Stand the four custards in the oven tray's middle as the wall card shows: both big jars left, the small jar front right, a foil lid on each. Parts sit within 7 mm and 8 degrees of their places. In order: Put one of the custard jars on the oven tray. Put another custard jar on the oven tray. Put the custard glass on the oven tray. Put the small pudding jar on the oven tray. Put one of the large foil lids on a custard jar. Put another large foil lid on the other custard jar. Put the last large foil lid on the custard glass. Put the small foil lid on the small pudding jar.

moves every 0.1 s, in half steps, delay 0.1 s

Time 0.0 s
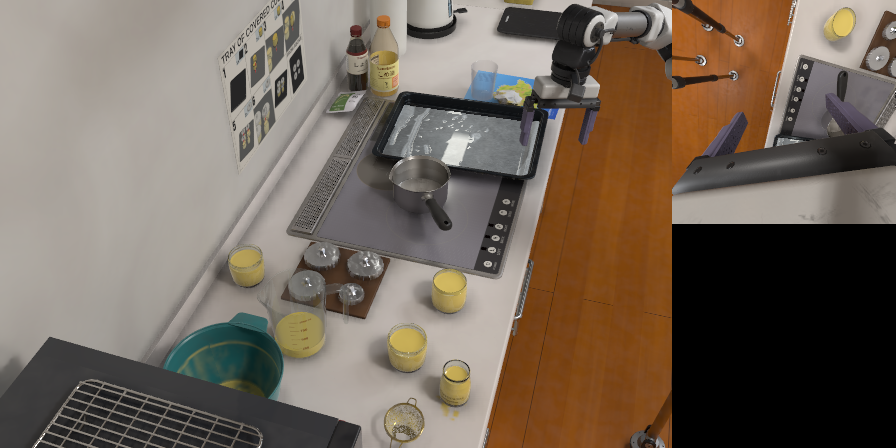C542 R592723549490598486402488487110e667702605

hold
B504500506
B515499520
B529499537
B539500551
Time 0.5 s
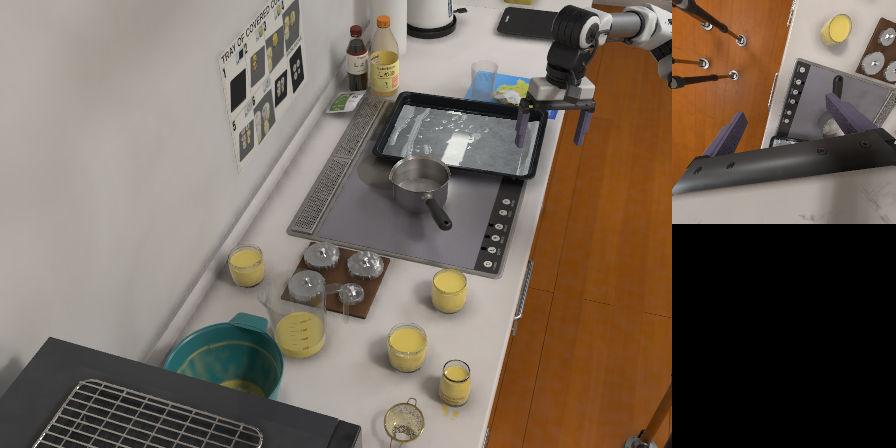C542 R585723545490598485403487482110e655702606

B544500557
B542500554
B534500544
B521500528
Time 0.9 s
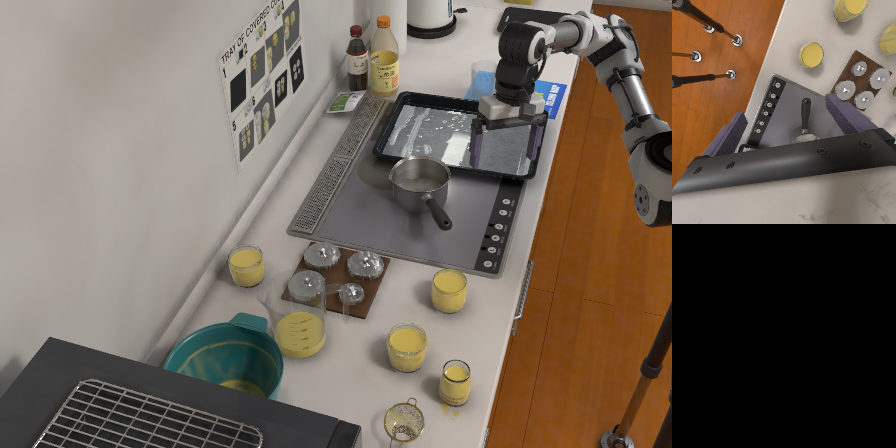C542 R561724533493598484407488467110e623702603

hold
hold
hold
hold
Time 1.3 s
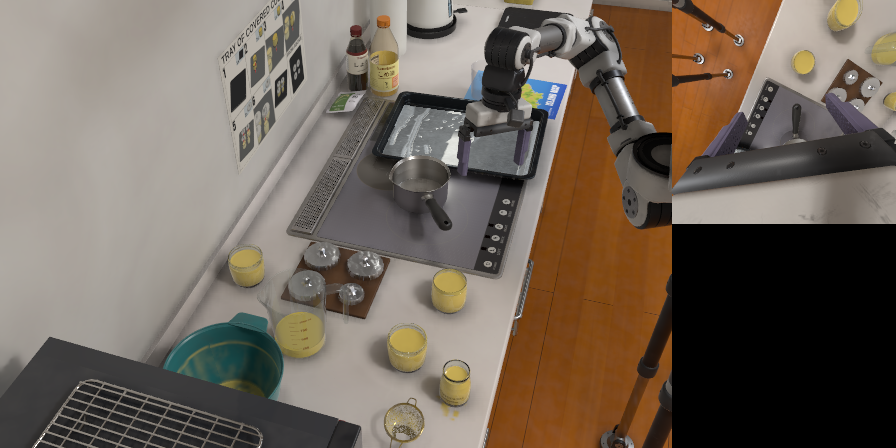C542 R560723531493598484407488465110e619702603

hold
hold
hold
hold
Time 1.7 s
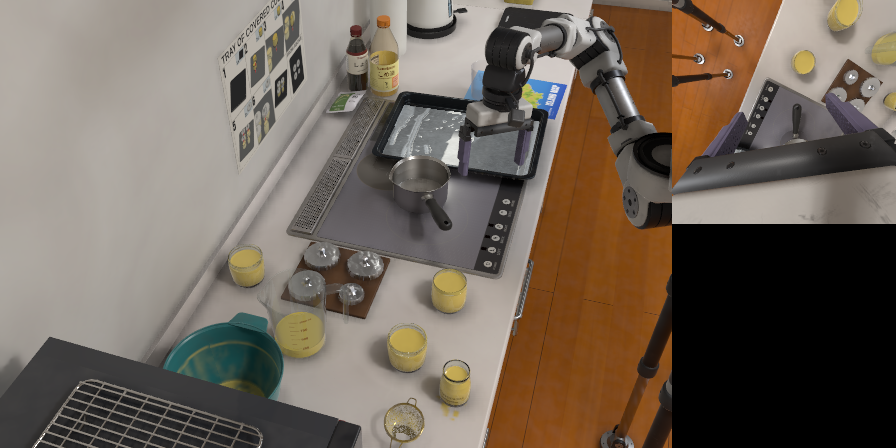C542 R560723531493598484407488465110e619702603

R489514485497508500488
R478530466494516501500
R469540455490522503500e474506496
R464544451488528503500e460526501
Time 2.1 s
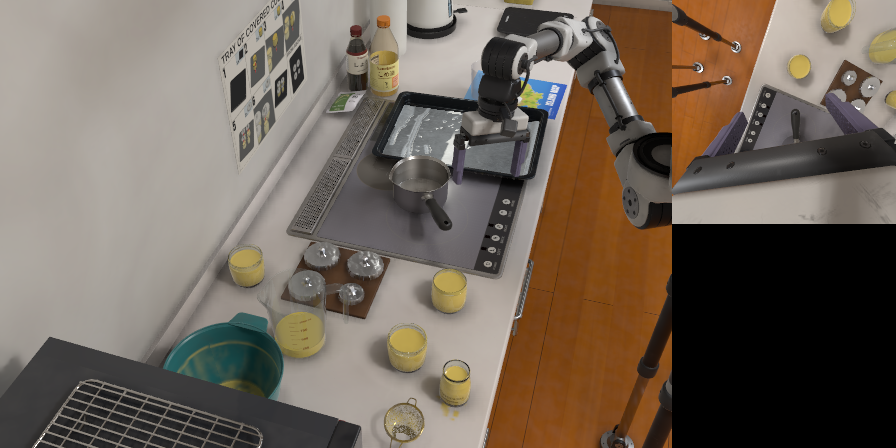C542 R555729525491598481404486475110e616702602

R465542452485532504500e464524499
R467538454485534504500e478510496
R470536456486534502500e488496493
R471534459486534502500e480510497
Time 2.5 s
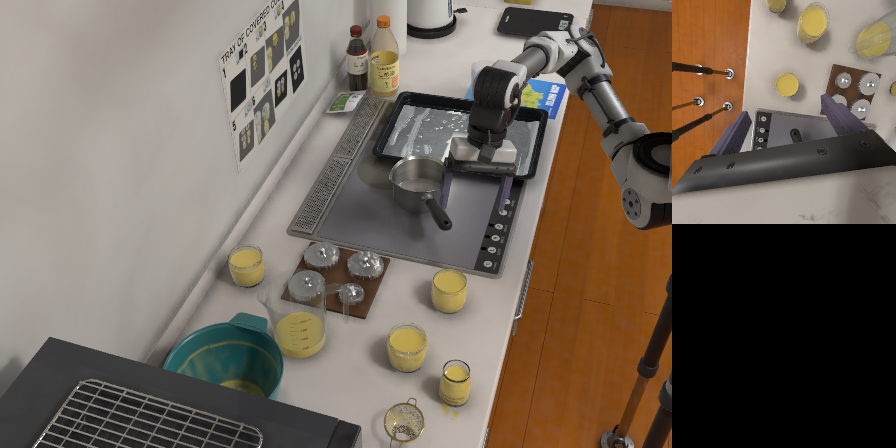C542 R548738515483595474401483501098e610704601

R471532462486534505500e471524499
R473532463485534504500e477518498
R474532464485532504500e485502494
R474530464486532505500e487492491
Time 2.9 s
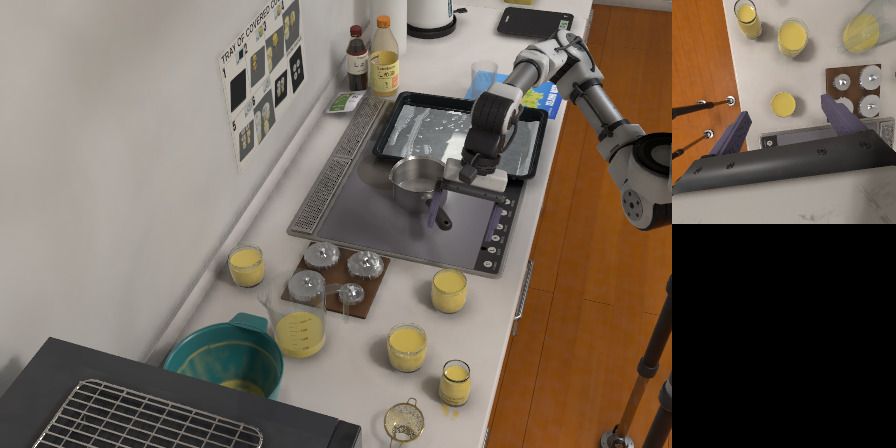C542 R542745507474592470406483528098e605707600

R473530466488534503500e484490488
R473530466486534502500e475504490
R473530466485532504500e467518491
R473530466485532504500e468508486
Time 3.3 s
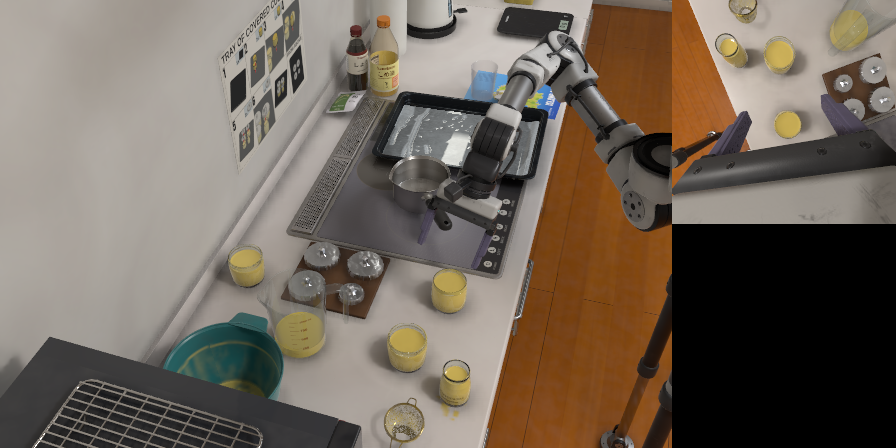C542 R536752499464588468416485553098e599708598

R473530466486534502500e470494480
R471530464488534503500e461508482
R470532463486534505500e449526478
R468536462485534504500e450518471
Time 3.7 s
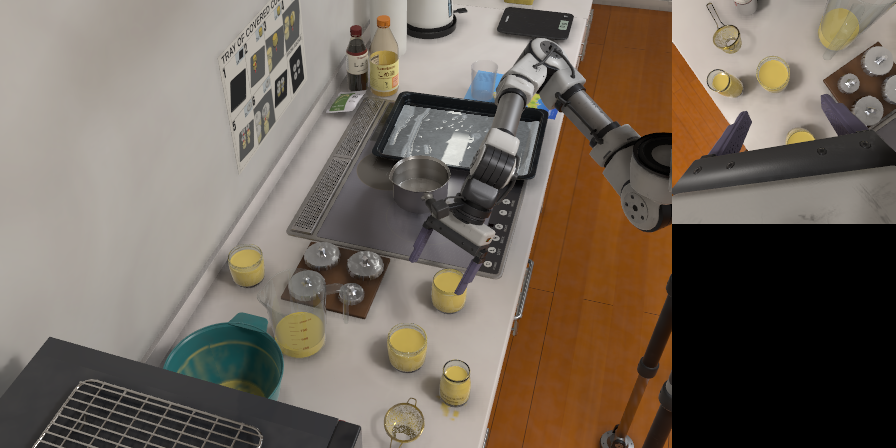C542 R529759492454584470433490573098e590710593

R468538459486534502500e450506464
R467538456488532503500
R467538456488530503500
R469536460489526502500
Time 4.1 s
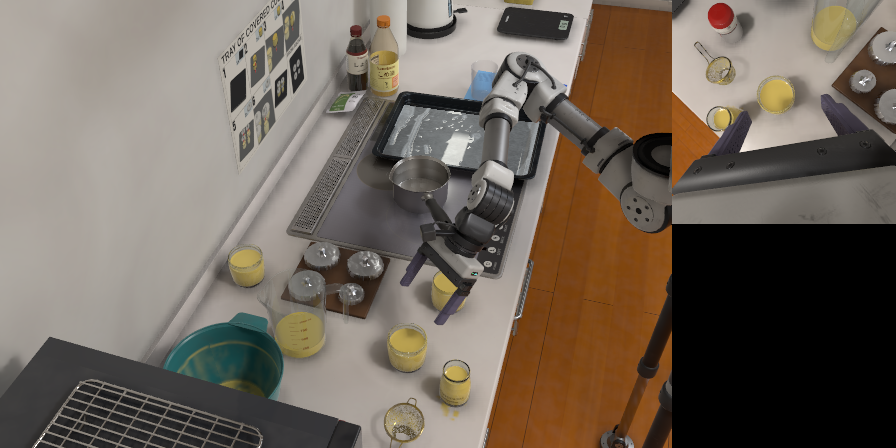C542 R522767482446580474453497588098e578712584

R475528470492518501500
R484520478496512502500
R491512489
hold
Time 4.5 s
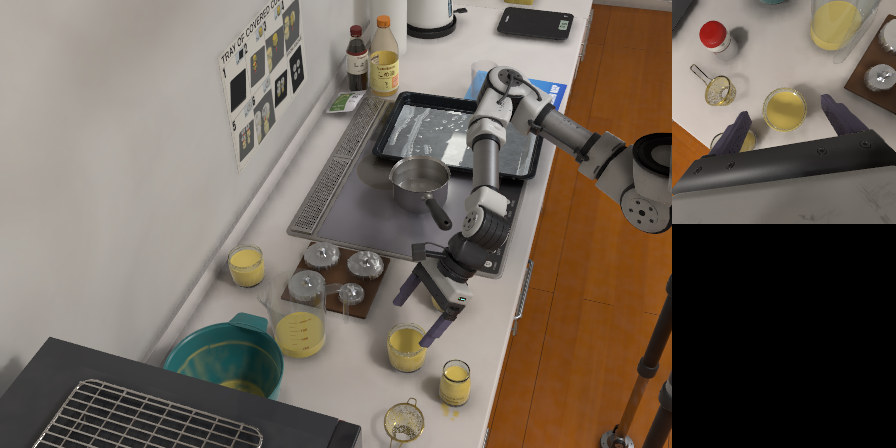C542 R518772477443579477462500592098e572714579

hold
hold
hold
R500522497498500499500
R498546496
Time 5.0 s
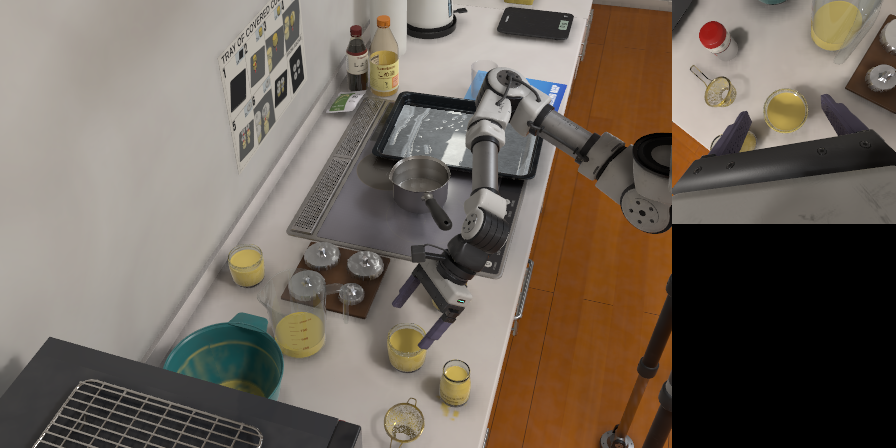C542 R518774477443579476462500592098e571716579

R494556495
R492554494
R492542494
R492530497
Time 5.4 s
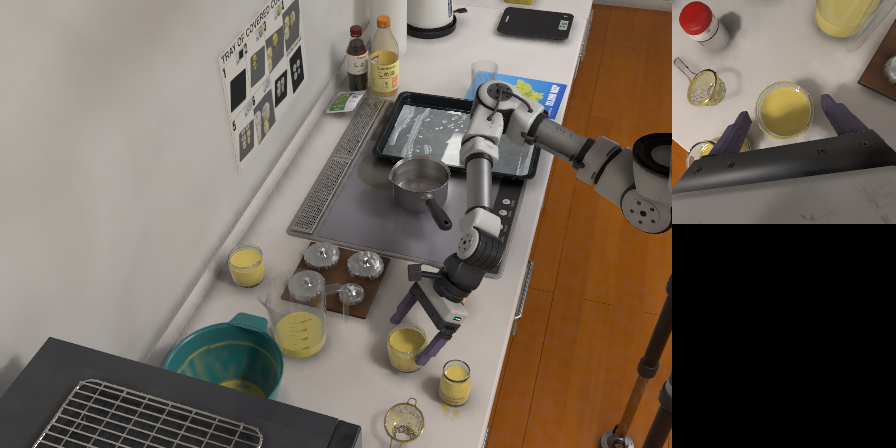C542 R516785476443579476462500592098e568723577

R496516499
R500506500
hold
R500498500500500500460
R500500500500500500460
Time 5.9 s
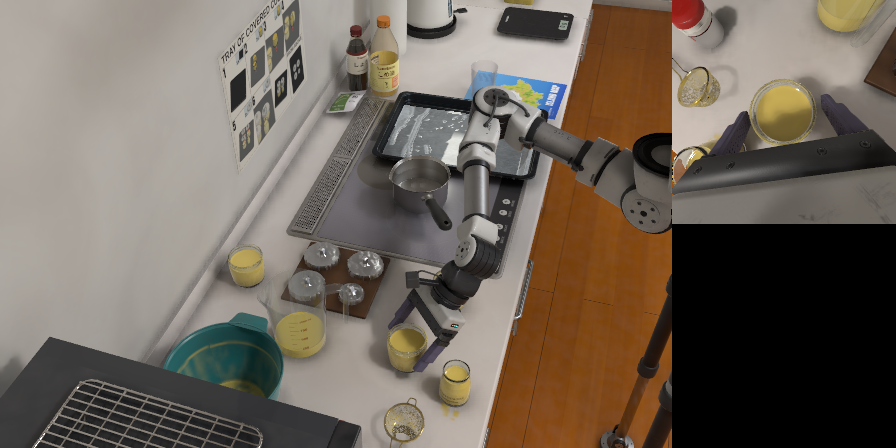C542 R515787476443579476462500592098e568724577

R500500500500500500460
R500500500500500500460
R500500500500500500460
R500500500500500500490
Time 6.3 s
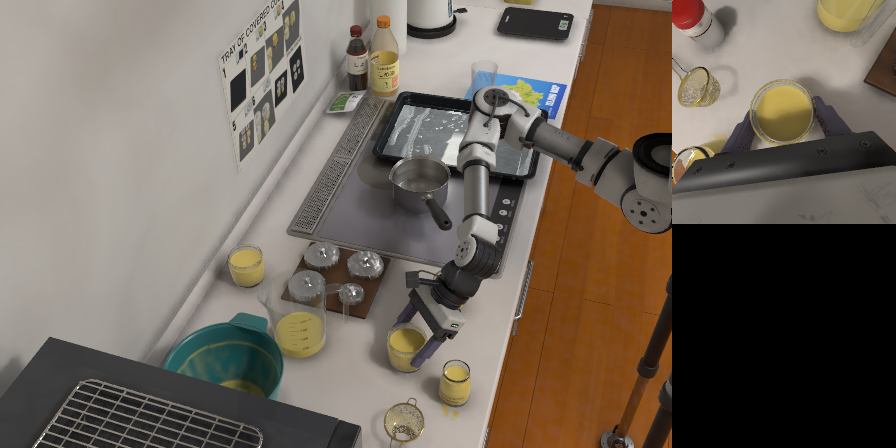C542 R515787476443579476462500592075e568724577

R500500500500500500490
R500500500500500500490
hold
hold
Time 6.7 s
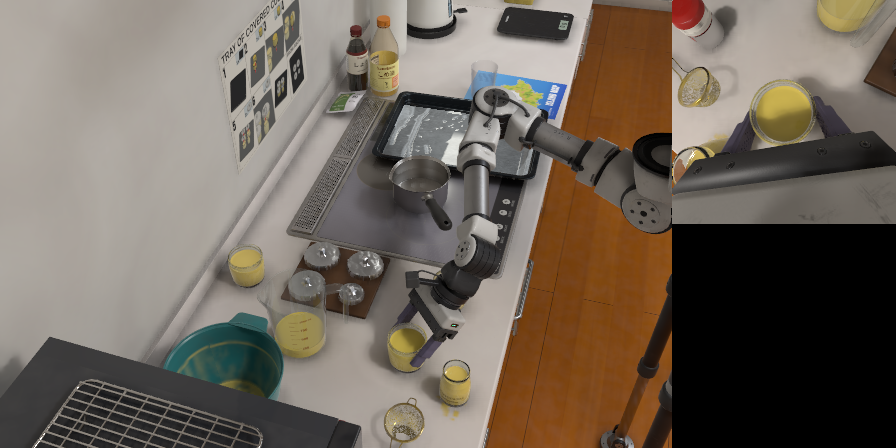C542 R515787476443579476462500592075e568724577

hold
hold
hold
R499482509
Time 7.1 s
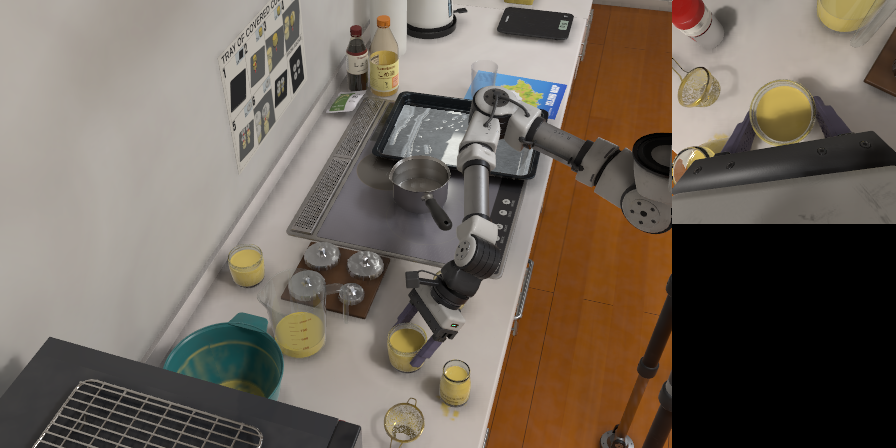C542 R515787476443579476462500592075e568724577

R495464521500502500500e518470513
R489454546500506500500
R485454571500510500500
R483464591499512502500
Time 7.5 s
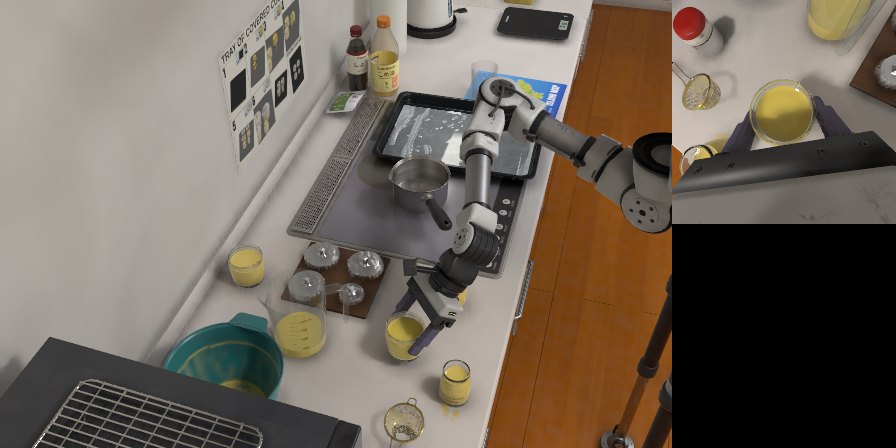C542 R514780483443579478464500593075e575718583

R480474602499516502500
R482478606500518500500
R484480607502520501500
R488480608502522501500e567484541
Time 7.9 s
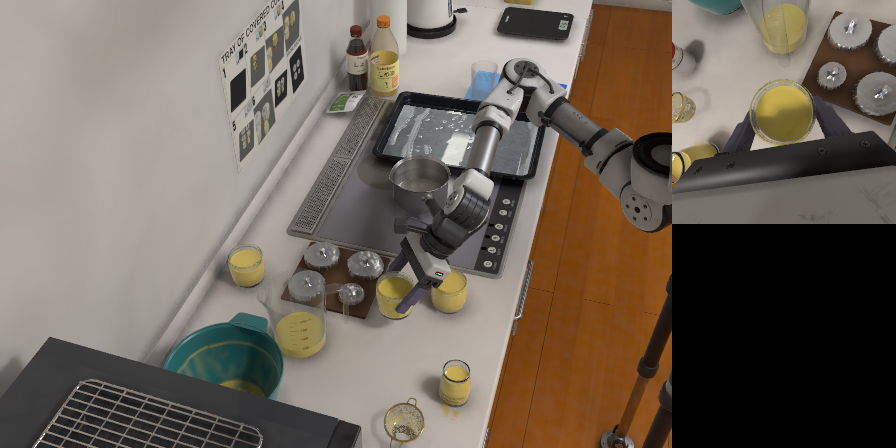C542 R510774505440579485476501597075e589716595

R493480609500524500500e567486537
R496478608500526500500e565488533
R497480609500526500500e564488527
R502480610500526500500
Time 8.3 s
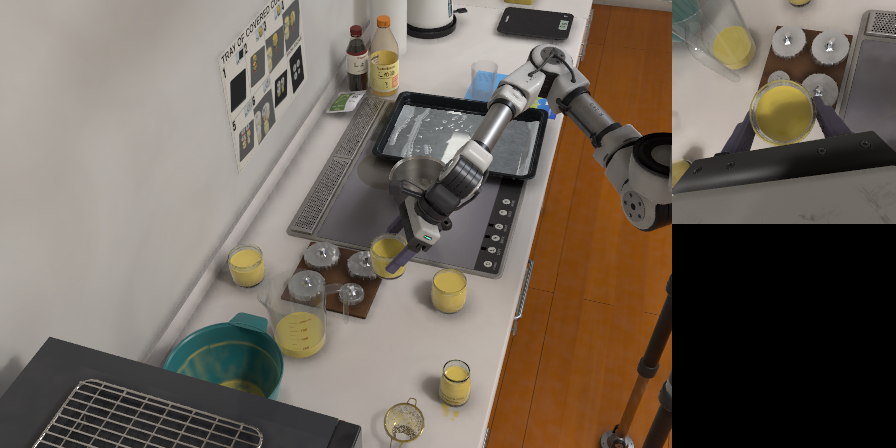C542 R509770529439579496494501600075e604714602

R507480609500528500500
R510478609502530501500
R513478608502530501500
R516480608500530500500
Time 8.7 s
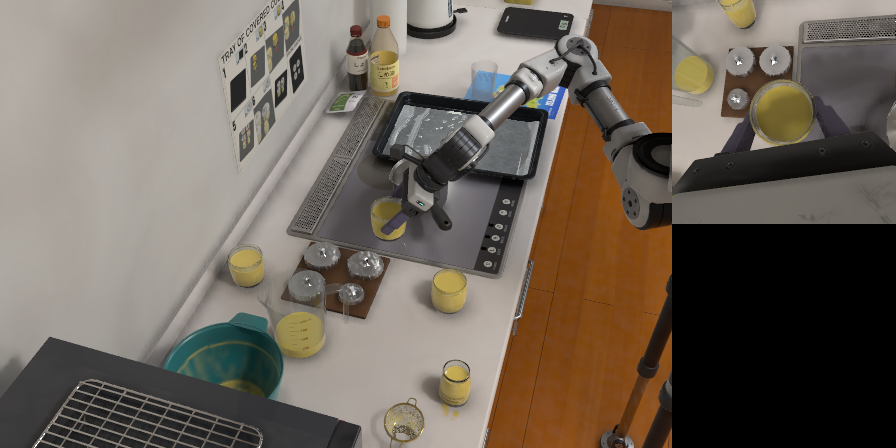C542 R511766553439579509515501599075e617712606

R520480609500530500500
R523484608501530498500
R528488607501530498500e552488503
R532494605502530501500e552492503
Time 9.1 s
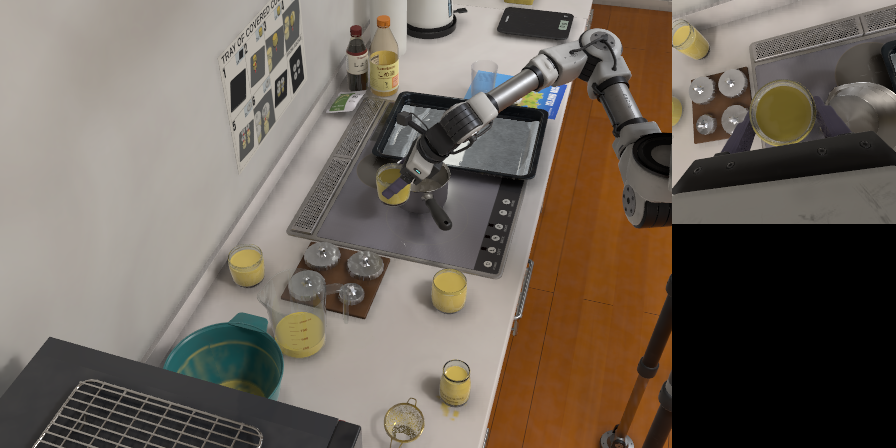C542 R515763577443579522537500593075e629711608

R535496605502528501500e552498503
R538498604500528500500e550500502
R542498602500528500500e549502501
R546498600500526500500e550502499
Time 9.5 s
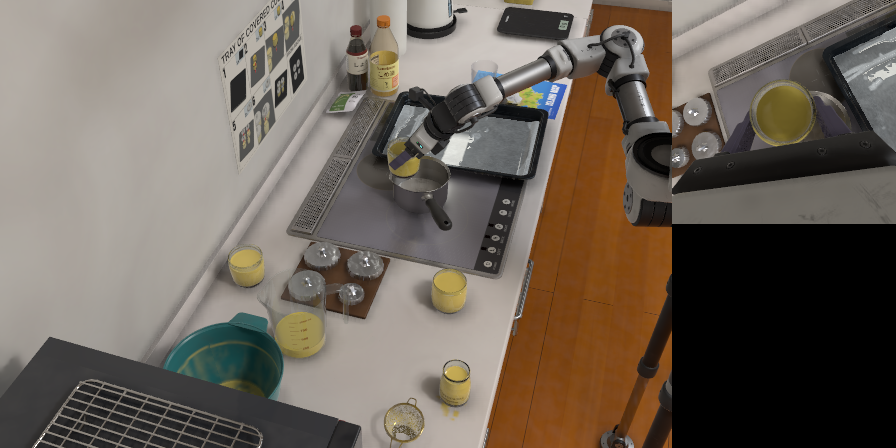C542 R523762600449579534556500583075e641711609

R549498600500524500500e548502498
R550498598502522501500e547504497
R554500596502522501500e545506496
R556506593500520500500e548508495
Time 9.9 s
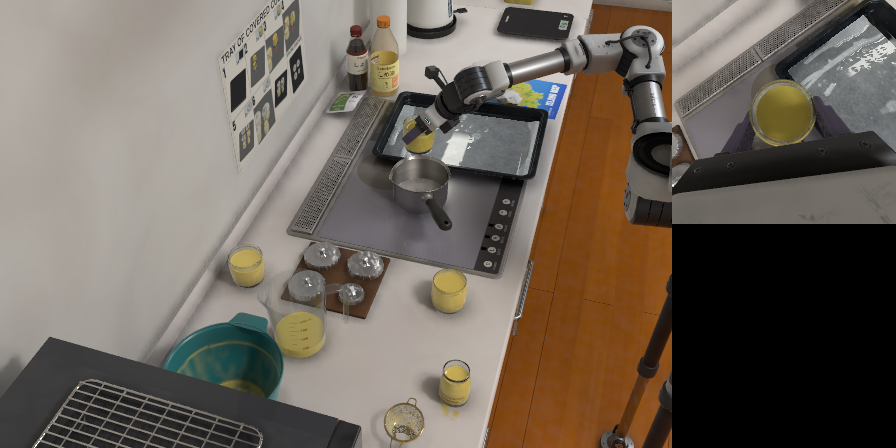C542 R534762622456579543570500571075e651712608

R557510588500518500500
R552512578501514498500
R546512566500510500500
R533510546500508500500
